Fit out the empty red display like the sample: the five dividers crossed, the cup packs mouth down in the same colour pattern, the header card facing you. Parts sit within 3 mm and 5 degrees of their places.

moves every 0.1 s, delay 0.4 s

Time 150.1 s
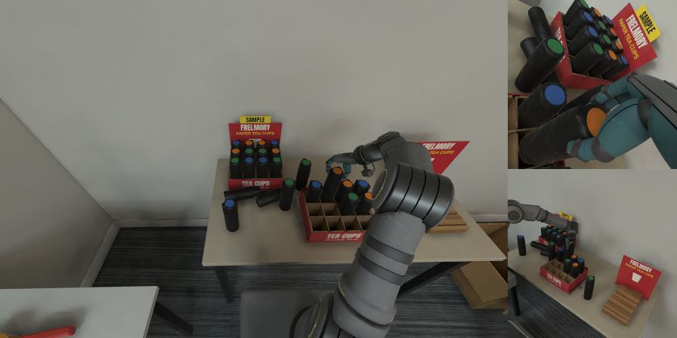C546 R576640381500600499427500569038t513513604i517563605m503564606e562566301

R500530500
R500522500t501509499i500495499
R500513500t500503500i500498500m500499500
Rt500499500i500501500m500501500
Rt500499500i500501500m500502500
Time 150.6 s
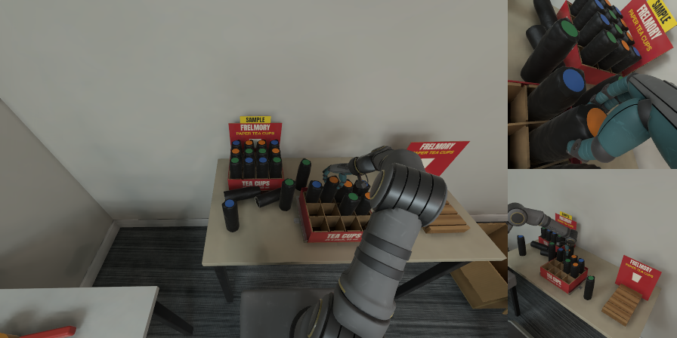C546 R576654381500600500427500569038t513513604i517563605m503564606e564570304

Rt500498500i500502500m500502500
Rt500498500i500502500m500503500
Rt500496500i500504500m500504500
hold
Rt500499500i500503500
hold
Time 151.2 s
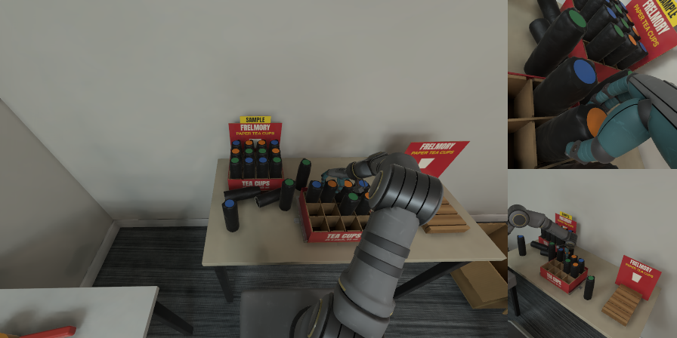C546 R576657381500600500427500569044t513510605i518566606m503567606e565571305

Rt500501500
Rt500501500
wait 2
R500493500t500498500i500503500m500502500
R500484500
R499467500i500502500
R495455500
R480455502
R462464504
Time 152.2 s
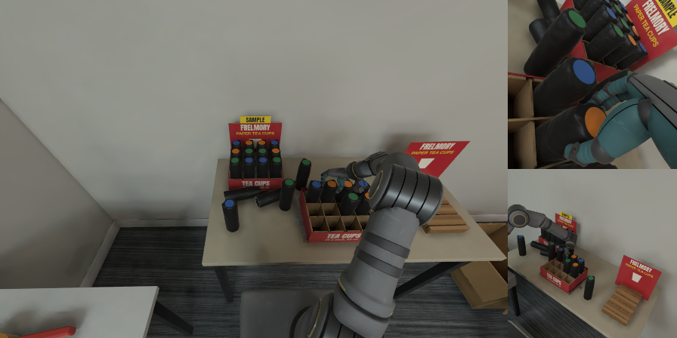C546 R576655380500600500427500569051t513508605i518571606m503571606e565570305

R446478505
R437489506
R433496506
R433501506
R436508506
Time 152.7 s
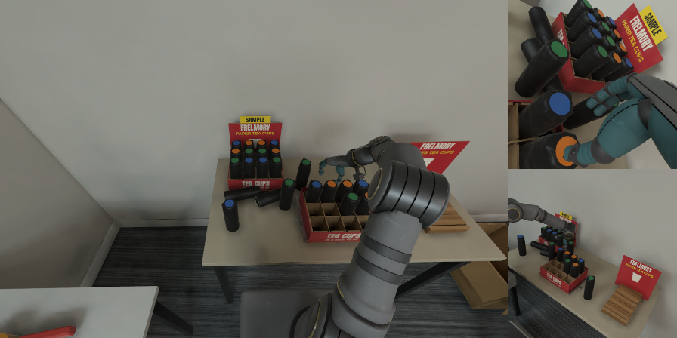C546 R567641381500600500427500569052t513507605i518571606m503571606e558563300

R444515505
R460520504
R477521502
R490515501
R497509500
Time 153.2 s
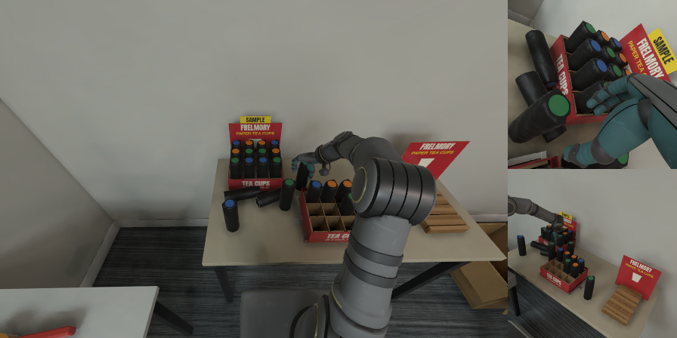C546 R541642384500600500427500569052t513507605i518571606m503571606e550560299

hold
hold
hold
R501505500
R500511499
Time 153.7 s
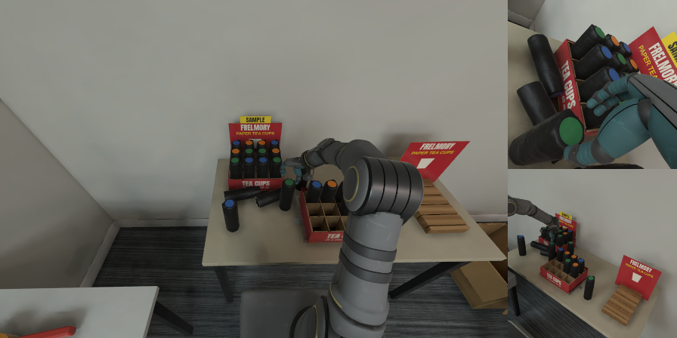C546 R535648384500600500427500569052t513507605i518571606m503571606e549562301

R500520498
R500525498t500503500i500498500m500497500
R500526498t500505500i500496500m500495500
R499521498i500496500m500495500
R499514499t500504500i500495500m500494500
R500507499t500504500i500495500m500494500
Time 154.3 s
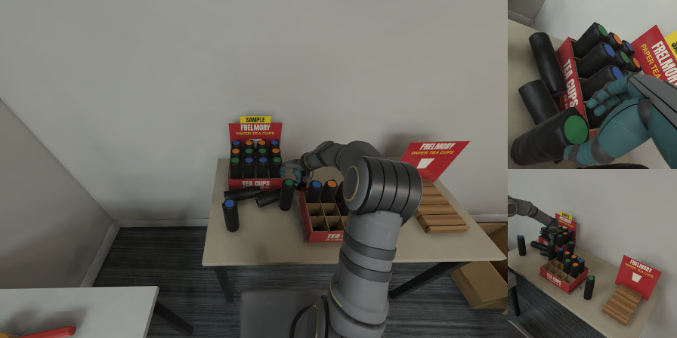C546 R535652384500600500427500569052t513507605i518571606m503571606e550563303

Rt500500499i500495500m500494500
Rt500499500i500494500m500500499
Rt500503500i500498500m500498499
Rt501511499i500496499m500497499
Rt501518498i500493499m501495499
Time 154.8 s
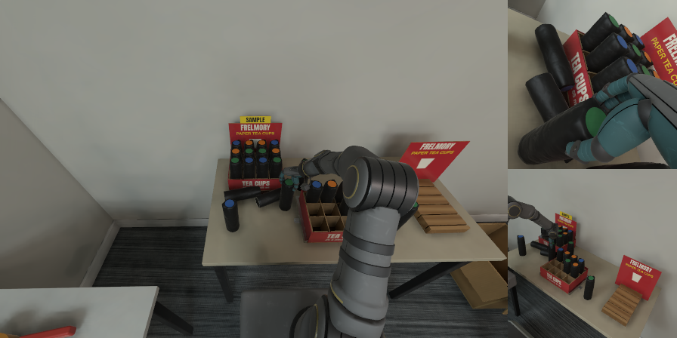C546 R535658383500600500427500569041t513512605i518565606m503564606e551565304

Rt501517497i500491498m501494499
R501499500t500511499i499493499m501495499
R501492500
R501481500
R500463501m500495499
R500446500
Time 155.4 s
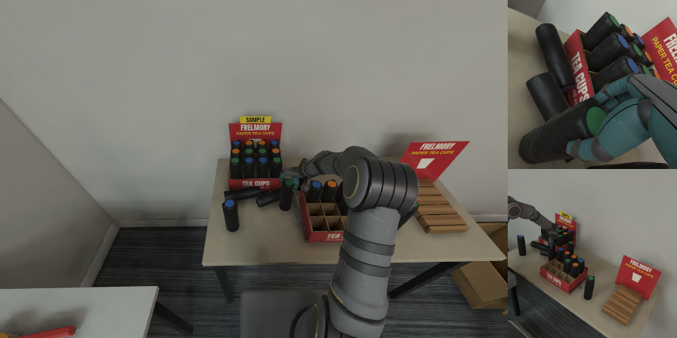C546 R535658383500600500427500569038t513514604i518563605m504564605e551565305

R501434499
R503429496499500500500
R507427492
R511429486t501513498m500495499
R520436476t501515497i500492498
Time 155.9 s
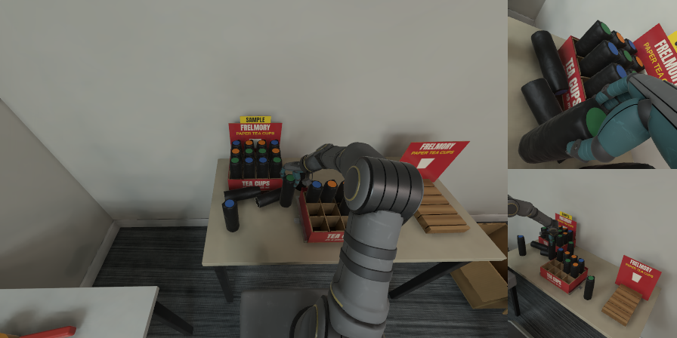C546 R535644383500600500427500569038t513513605i518563605m503563605e549560299

R530446466t501517497i500491498m500494498
R540453462t501516497
R547458463
R553459469
R558461477
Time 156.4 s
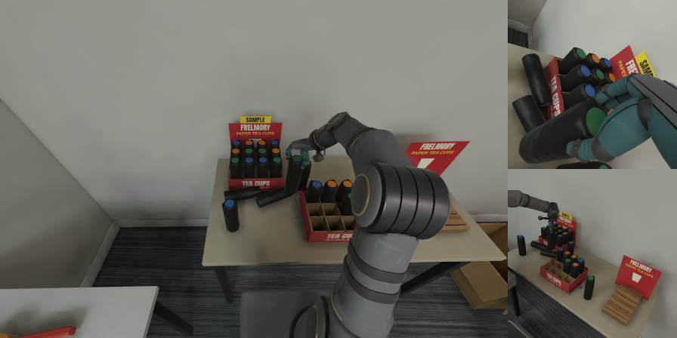C546 R540617377500600500427500569037t513514604i518563605m503563606e547553286

R562464486500500500500
R563473494
R553501499
R539532501
R523557501
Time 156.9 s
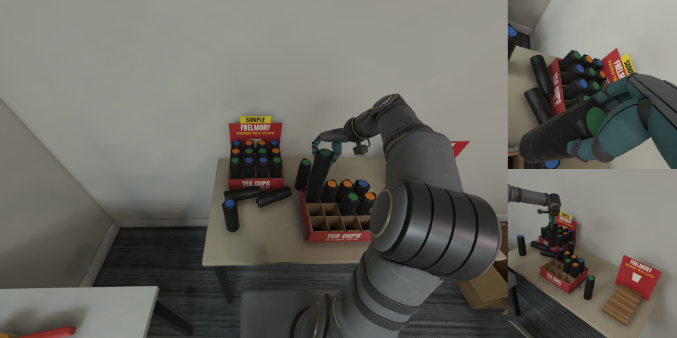C546 R561601365500600500427500569037t513514604i518563605m503563605e548551279

R512569501t501513498i499492499m501495499
R505572501t501511498i499493499
R502570500t501513498i500492499
R501558500t501515497i500491498m500494499
R500543499t501516497
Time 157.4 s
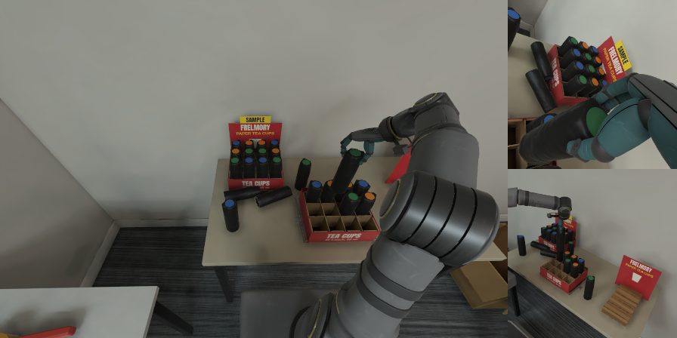C546 R576609365500600500428500569037t513514604i518563605m503563605e554554285

R500525499i499491498
R500512500t501513498i499492499
Rt500510499i499494499m501495499
hold
hold
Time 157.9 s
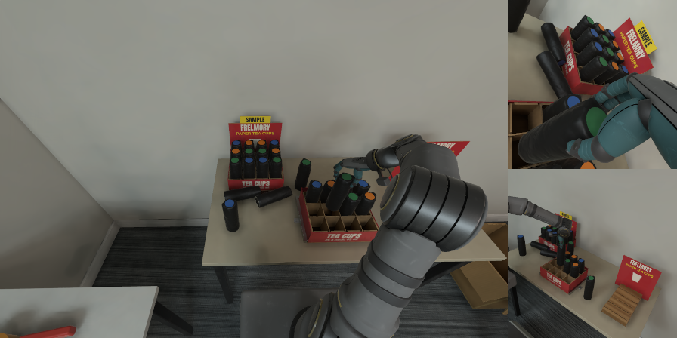C546 R576633365500600500427500569037t513514604i518563605m503563606e557556290

hold
R501502501
R502504502
R502507502
R501509502
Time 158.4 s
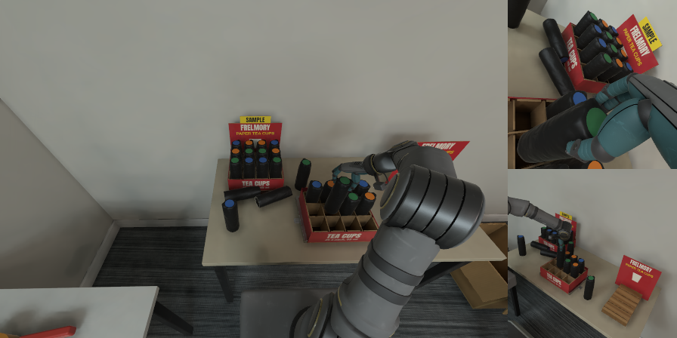C546 R576635365500600500428500569038t513513605i518563605m504563606e558557290

R500509501e499503505
R500509500
hold
hold
hold
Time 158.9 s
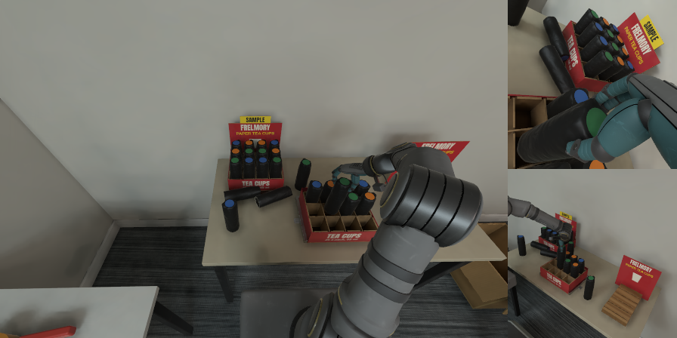C546 R577638366500600500428500569038t513513605i518563605m504563606e558558291

hold
R500505500
R500512500
R499525500501500499500
R499535500
R498540500501500499500
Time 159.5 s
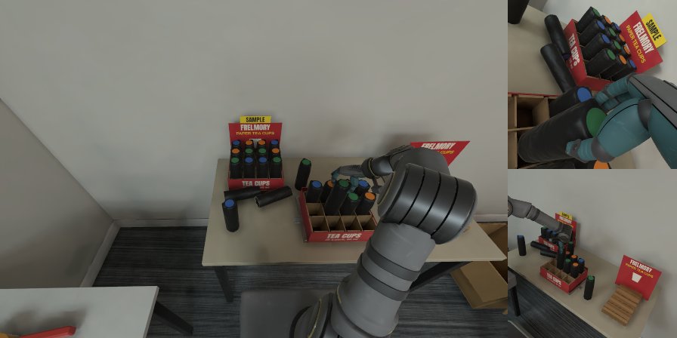C546 R577639366500600500428500569038t513513605i518563605m504563606e558558292

R499537500
R499530500
R500521499t500509499i500496499m500497499
R500513500t500503500i500499500m500499500
Rt500499500i500501500m500501500
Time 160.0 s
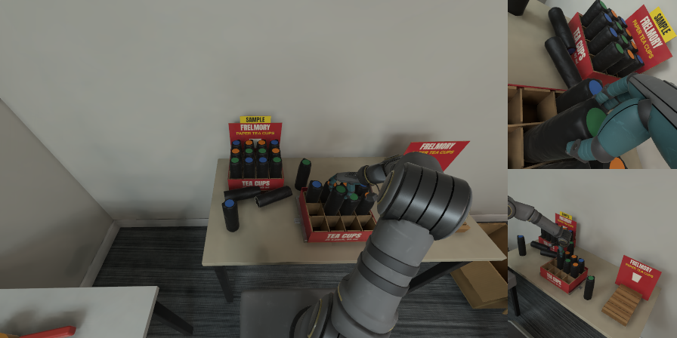C546 R576651366501600501427500569038t513513605i518563605m504563606e561561296

R500502500t500499500i500501500m500501500
Rt500498500i500502500m500502500
Rt500498500i500502500m500502500
Rt500496500i500504500m500504500
Rt500497500i500503500
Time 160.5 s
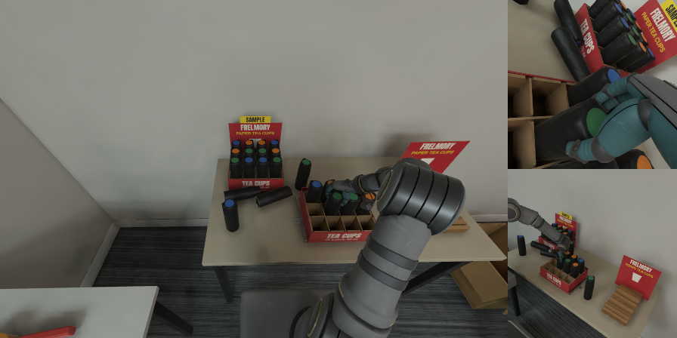C546 R576657365501600501428500569041t513511605i518564605m503564606e562563298

Rt500499500m500502500
Ri500501500m500502500
Rt500501500m500501500
Rt500501500
Rt500501500
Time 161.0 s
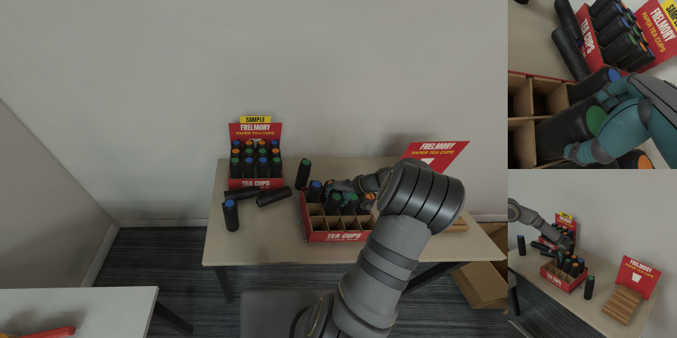C546 R576657365501600501428500569048t513509605i518569605m503569606e562563298

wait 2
R500492500t500498500i500503500m500502500
R500482500
R499465500
R496452500
R483447499500499500500
R467451498500497500500
R449466497500496500500
R438482496499495500500
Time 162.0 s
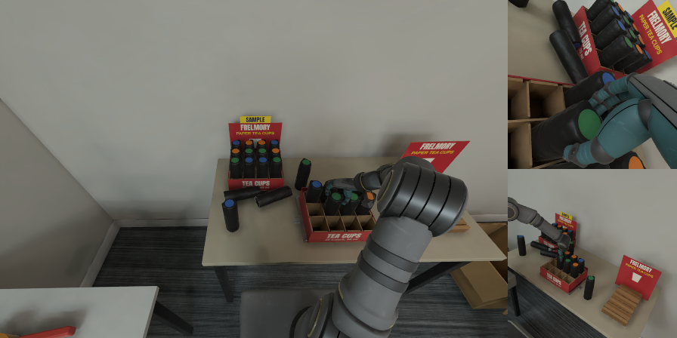C546 R576648365501600501428500569052t513507605i518571605m503571606e560560294

R432495495499495500500
R429501495499494501500
R428503495500494501500
R428504495500494501500
R428504495499494501500
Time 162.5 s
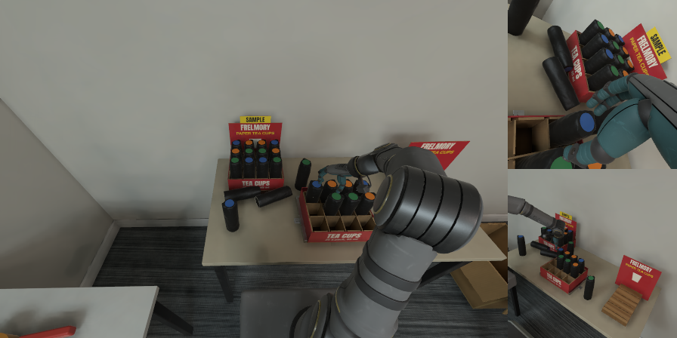C546 R558636364502600501424500565052t513507605i518571605m503571606e550553285

R428504495499495501500
R429504495499495501500
R429504495500495500500
R429503495500494500500
R428503495500494501500
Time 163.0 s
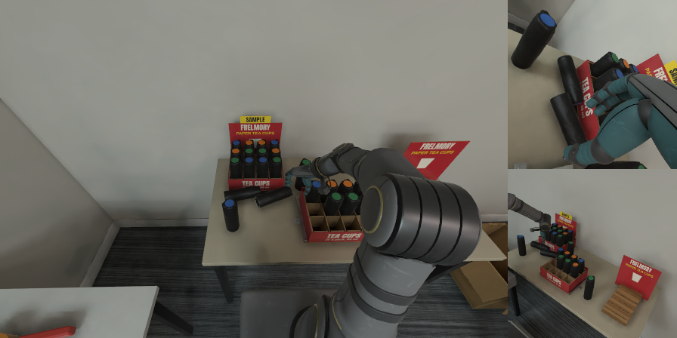C546 R529637362501600500419500559052t513507605i518571605m503571606e544551282

R428503495500494501500
R429505496500495501500
R433511496500495501500
R440517496500495501500
R457522497
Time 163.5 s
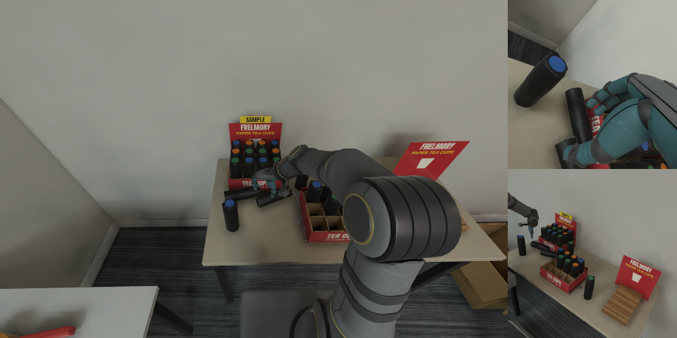C546 R501639360501600500415501553052t513507605i518571605m503571606e539551283

R475522498
R489516499
hold
hold
hold
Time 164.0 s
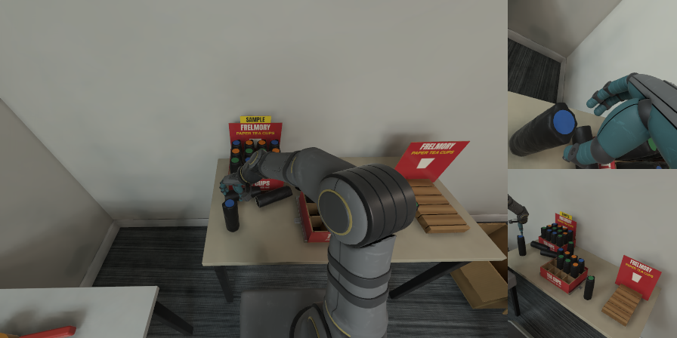C546 R480644358500600500412500548052t513507605i518571605m503571606e534555291

hold
hold
hold
R502500501
hold
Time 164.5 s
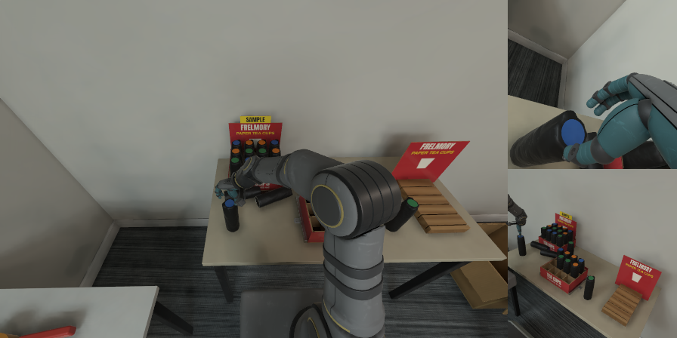C546 R478648358500600500412500548052t513507605i518571605m503571606e534556292

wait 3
R501505500
R501511499
R501519499
R501525498t500502500i500497500m500497500
R501526498t500505500i500495500m500495500
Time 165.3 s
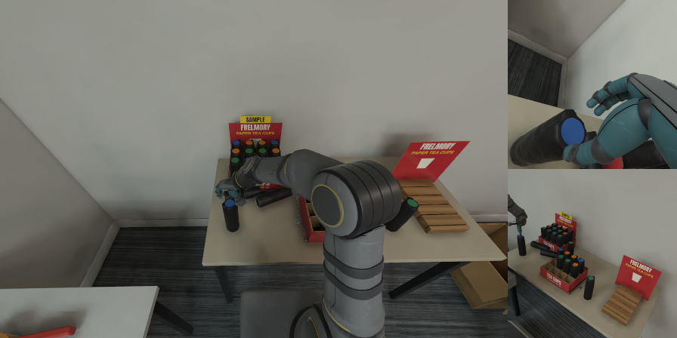C546 R478648358500600500412500548052t513507605i518571605m503571606e534556292

R501522498i500495500m500495500
R501513499t500504500i500495500m500494500
Rt500504500i500495500m500494500
R501502500t500504500i500495500m500497500
Rt500499500i500498500m500500499
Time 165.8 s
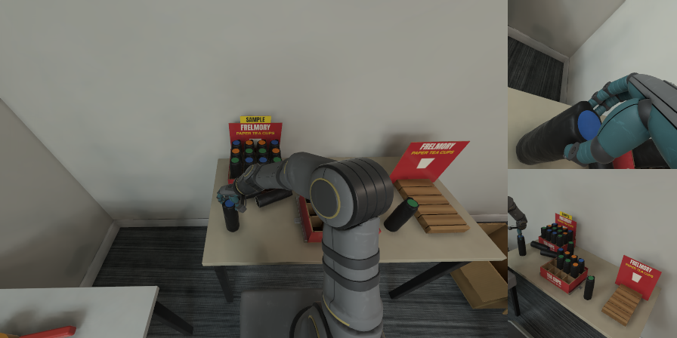C546 R479657357500600500412500548044t513511605i518567605m503567606e535559297

Rt500506499i500497499m500497499
Rt501512498i499493499m500495499
Rt501518497i499491498m500493499
Rt501511499i500494499m501495499
R501499500t500510499i500494499
R501492500
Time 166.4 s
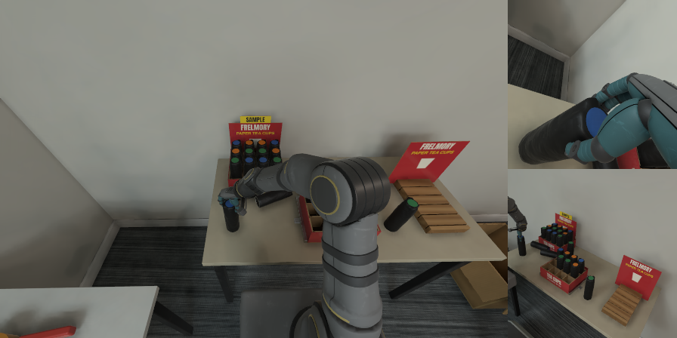C546 R479658357500600500412500548039t513513604i518563605m503564605e535559299

R502483500
R508467498
R517455494500501500500
R532453489500502500500
R545458484500503500500
